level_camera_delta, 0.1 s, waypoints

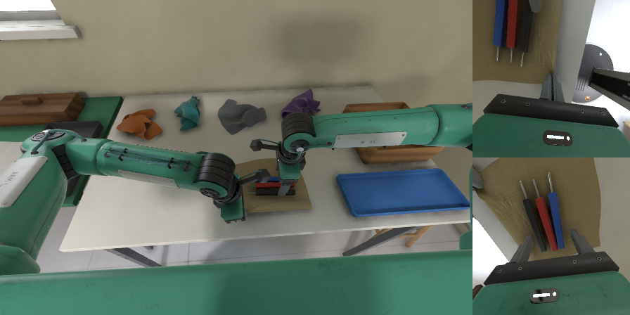R 138 534 314, -1 100 0, 3 0 100, 79. L 18 541 216, 29 96 2, 6 0 -100, 2. Head -3 53. Camera 571, 0 80 60, 100 0 0

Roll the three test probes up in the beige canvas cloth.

R495511497500497500497 L500500501500500500498
